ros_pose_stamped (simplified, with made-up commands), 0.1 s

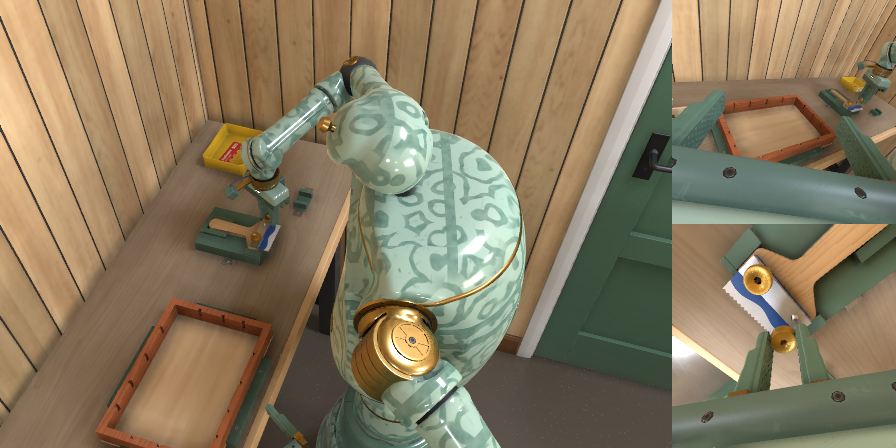R 323 -335 935, -1 -1 -100, 75 -67 0, 24. L 272 298 1129, 67 -72 -15, -73 -68 3, 110. Base. Camera 102 727 2138, 4 -66 -75, -100 -6 1
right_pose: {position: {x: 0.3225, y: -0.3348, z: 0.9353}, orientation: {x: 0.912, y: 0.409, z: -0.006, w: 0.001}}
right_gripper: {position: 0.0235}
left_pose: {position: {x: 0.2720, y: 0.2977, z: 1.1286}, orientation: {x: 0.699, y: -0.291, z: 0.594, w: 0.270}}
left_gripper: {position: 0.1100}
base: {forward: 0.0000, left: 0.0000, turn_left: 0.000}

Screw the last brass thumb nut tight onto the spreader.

right_pose: {position: {x: 0.3364, y: -0.3373, z: 0.9305}, orientation: {x: 0.900, y: 0.435, z: -0.002, w: 0.002}}
right_gripper: {position: 0.0000}
left_pose: {position: {x: 0.2719, y: 0.2977, z: 1.1289}, orientation: {x: 0.699, y: -0.291, z: 0.595, w: 0.270}}
base: {forward: 0.0001, left: 0.0001, turn_left: 0.000}
